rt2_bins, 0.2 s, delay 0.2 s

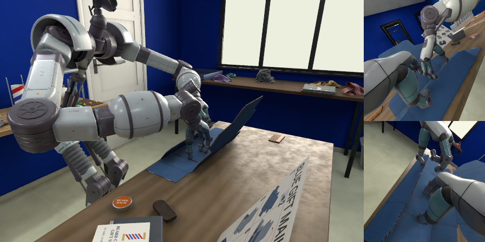R 664 -176 25, -1 -4 -100, 36 93 -4, 69, tips 22 14 153, 30 101 155, 6 104 155. L 658 -54 76, 28 -37 -88, -53 71 -47, 33, tips 24 -21 138, 23 -96 140, 9 -55 93. Base. Camera 853 -1024 461, -27 90 -33, 96 29 1

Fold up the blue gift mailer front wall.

0 128 128 128 128 128 128 100 128 128 128 128 128 128 128 128 128 129 127 126 127 127 128 186 128 128 128 128 128 128 128 128 128 128 128 128
